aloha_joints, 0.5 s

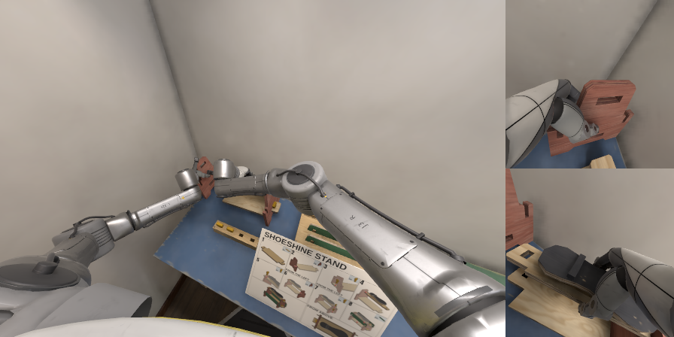R joints 79 -10 -107 51 54 -72 106, 660 185 135, -3 -14 -99, 97 -23 0, 52, tips 13 16 134, 25 84 135, 7 85 135, -11 85 131. L joints 20 47 -43 89 6 -55 151, 697 403 116, 63 -39 -67, -22 -92 32, 10, tips 16 -34 134, 25 -60 136, 7 -61 135, -11 -60 131. Torso joints 923. Base. Camera 137 21 804, 69 14 -71, 20 -98 0
[0.343, 0.816, -0.745, 1.546, 0.112, -0.956, 2.631, 0.10, 0.016, -0.034, 0.134, 0.025, -0.060, 0.136, 0.007, -0.061, 0.135, -0.011, -0.060, 0.131, 1.377, -0.178, -1.859, 0.886, 0.935, -1.255, 1.851, 0.50, 0.013, 0.016, 0.134, 0.025, 0.084, 0.135, 0.007, 0.085, 0.135, -0.011, 0.085, 0.131, 0.923, 0.000, 0.000, 0.000]

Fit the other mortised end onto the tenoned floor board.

[0.341, 0.817, -0.744, 1.550, 0.110, -0.958, 2.632, 0.00, 0.016, -0.055, 0.128, 0.023, -0.048, 0.131, 0.006, -0.055, 0.133, -0.011, -0.056, 0.129, 1.387, -0.107, -1.837, 1.008, 0.891, -1.253, 1.925, 0.36, 0.016, 0.048, 0.126, 0.023, 0.067, 0.132, 0.006, 0.073, 0.133, -0.011, 0.081, 0.131, 0.923, 0.000, 0.000, 0.000]
